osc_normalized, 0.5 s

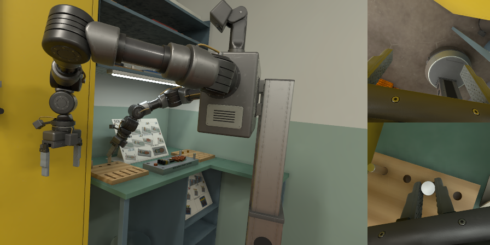R 725 -165 84, 49 12 -87, 23 -97 0, 20. L 520 362 170, 0 0 -100, 0 -100 0, 110. Base. Camera -79 934 409, 32 -94 -9, -94 -33 8

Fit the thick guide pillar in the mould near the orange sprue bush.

[-0.365, -0.218, 0.081, 0.000, 0.000, 0.000, 1.00, 0.000, 0.000, 0.000, 0.000, 0.000, 0.000, -1.00, 0.000, 0.000, 0.000]
